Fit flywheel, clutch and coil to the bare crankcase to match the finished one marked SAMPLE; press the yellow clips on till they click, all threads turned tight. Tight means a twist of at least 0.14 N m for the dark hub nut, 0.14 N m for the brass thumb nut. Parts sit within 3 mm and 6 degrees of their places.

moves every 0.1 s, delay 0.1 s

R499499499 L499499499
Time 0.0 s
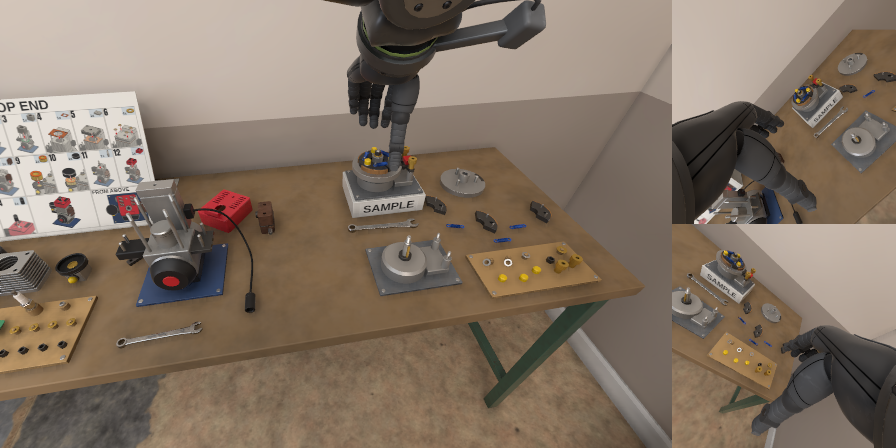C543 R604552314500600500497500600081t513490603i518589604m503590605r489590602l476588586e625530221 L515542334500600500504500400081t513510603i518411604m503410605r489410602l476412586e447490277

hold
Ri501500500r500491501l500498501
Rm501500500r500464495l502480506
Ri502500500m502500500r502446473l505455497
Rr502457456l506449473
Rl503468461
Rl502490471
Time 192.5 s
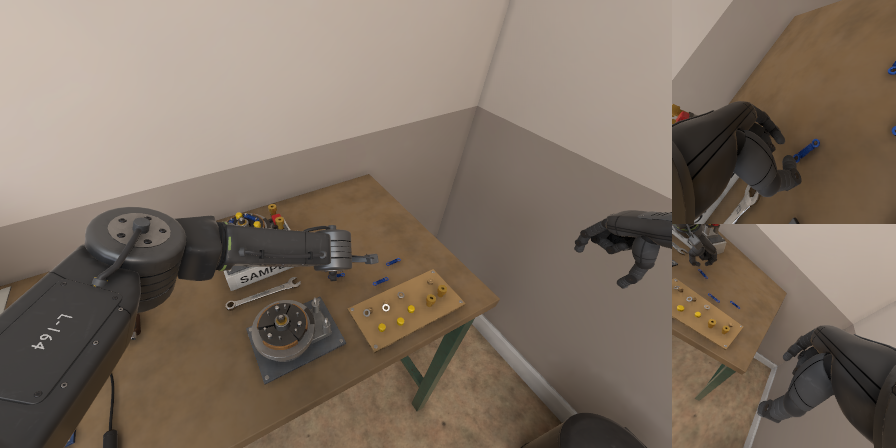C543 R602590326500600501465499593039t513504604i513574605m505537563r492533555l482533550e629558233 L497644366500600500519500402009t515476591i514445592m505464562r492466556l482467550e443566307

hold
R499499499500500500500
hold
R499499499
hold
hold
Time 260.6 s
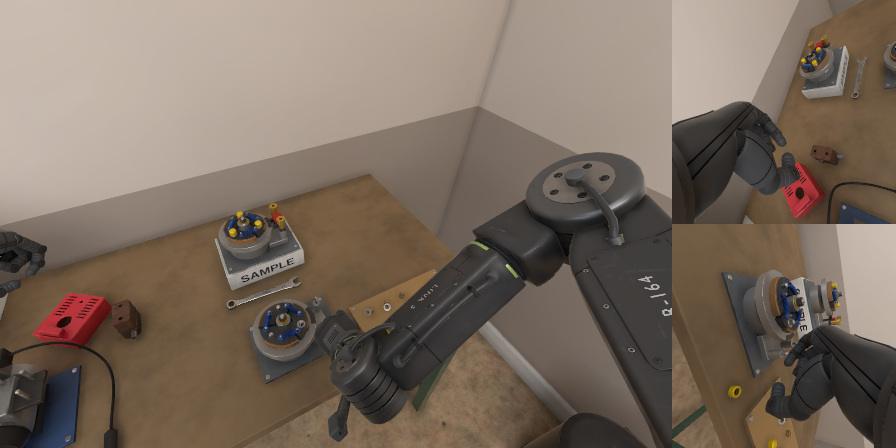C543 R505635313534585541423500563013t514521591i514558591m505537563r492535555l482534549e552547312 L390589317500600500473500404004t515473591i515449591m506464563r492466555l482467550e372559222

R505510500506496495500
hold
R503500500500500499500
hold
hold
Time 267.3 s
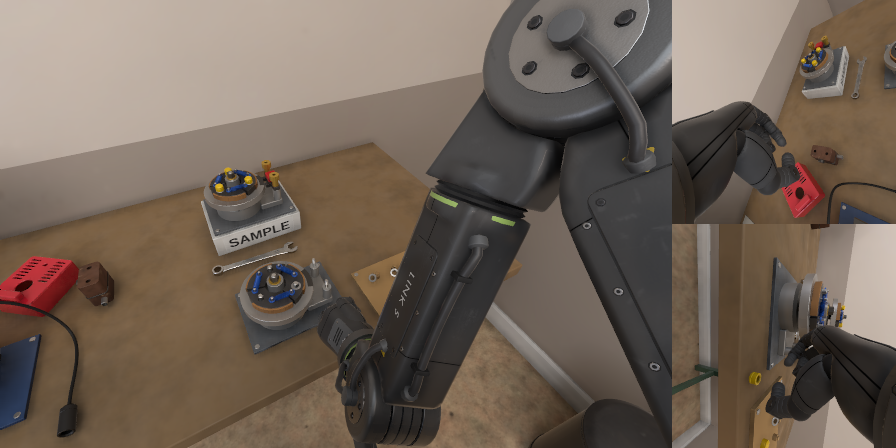C543 R508610312537571559416500554013t514521591i514558591m505537563r492534556l482533550e539514301 L390559317501600500473500404004t515473591i515449591m506464563r492466555l482467550e372550231

R501506499e502510506
R501506499e498507503
R501506499e495505502
R501506499e493504501
R501505499e493503500
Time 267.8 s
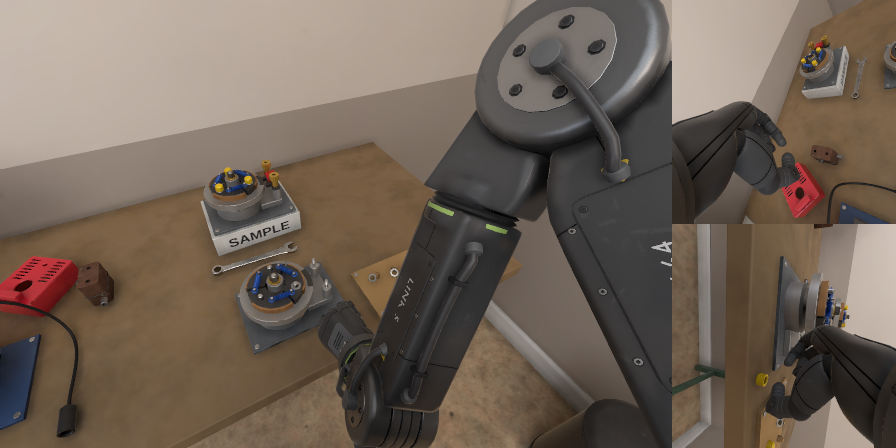C543 R508613312537571560416499554013t514521591i514558591m505537563r492534556l482533550e540517303 L390559317500600500473500404004t515473591i515449591m506464563r492466555l482467550e372550231

Re495502500
hold
hold
hold
R502503502
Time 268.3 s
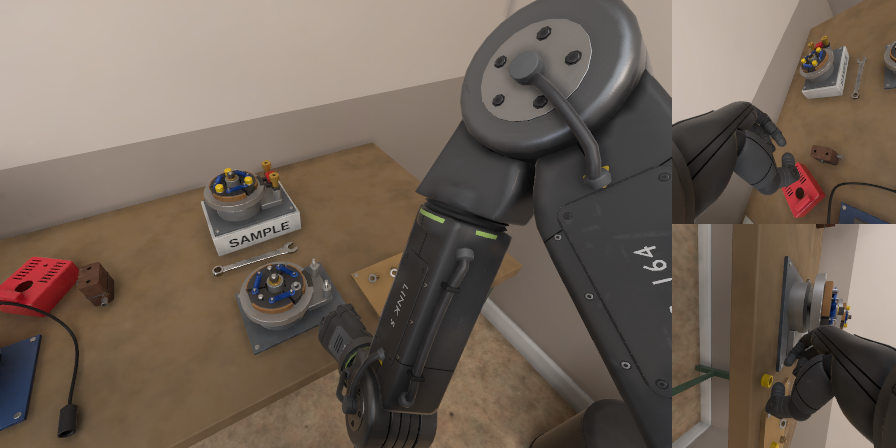C543 R508615312537571560416499554013t514521591i514558591m505537563r492534556l482533550e538518303 L390559317500600500473500404004t515473591i515449591m506464563r492466555l482467550e372550231

R504506505e507508505
R506510508e512513508
R508512510e516516510
R508511509e514515508
R506509507e512512507
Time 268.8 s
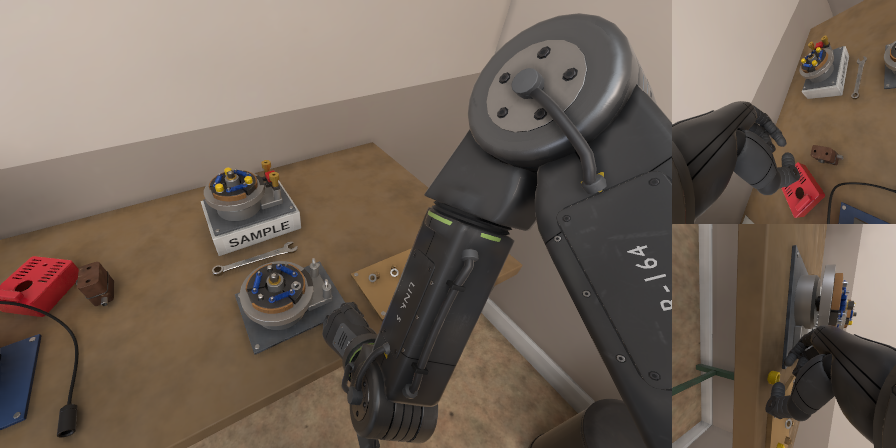C543 R510618315537571560416500554013t514521591i514558591m505537563r492534556l482533550e541522305 L390559317500600500473500404004t515473591i515449591m506464563r492466555l482467550e372550231

Re507508504
hold
hold
hold
Rt501505500i501495500
hold
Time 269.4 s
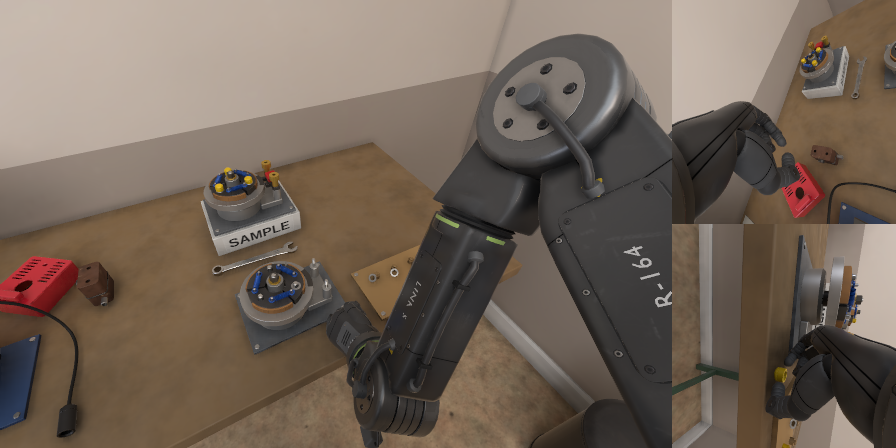C543 R511620316537571560416500554012t514522591i514557591m505537563r492534556l482533550e544525307 L390559317501600500473500404004t515473591i515449591m506464563r492466555l482467550e372550231

hold
Rt500502500i500495501
hold
Rt500502500i500495500
Rt500500499i500498498
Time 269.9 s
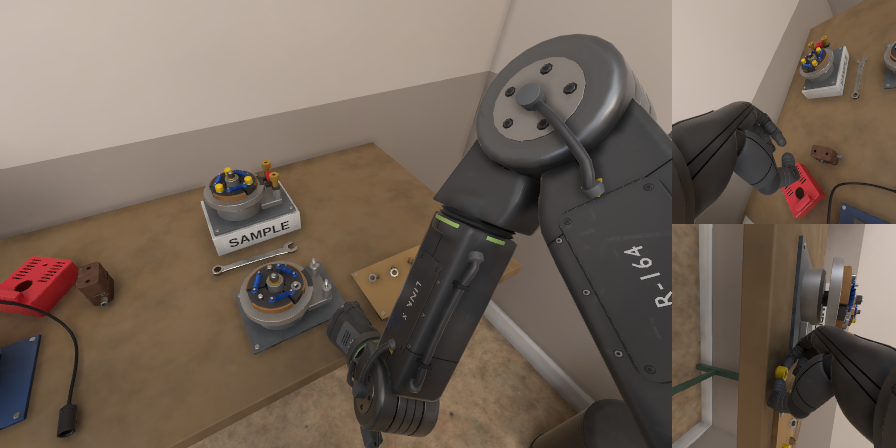C543 R511620316537571560416500554005t515526591i515551593m505537563r492534556l482533550e544525307 L390559317500600500473500404004t515473591i515449591m506464563r492466555l482467550e372550231

Rt500503498i501497497m500500498r500500498l500500499
Rt501505496i501495496m500500497l500500498
Rr500500497
Rt501507498i501494498m500500497l501500498
Rm500500497r500500498l501500498
